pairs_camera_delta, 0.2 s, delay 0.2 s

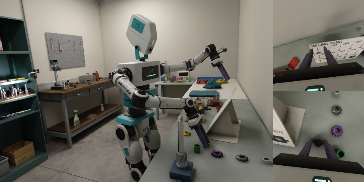R 412 308 1056, 43 90 -4, -50 19 -85, 50. L 681 -94 1341, 46 88 -9, -54 20 -82, 48. Base. Camera 1325, -7 -98 -19

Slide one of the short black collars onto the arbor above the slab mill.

R: position x=+0 y=+0 z=+0 grip=-50 | L: position x=+0 y=+0 z=+0 | base forward=+0 left=+0 turn_left=+0.0
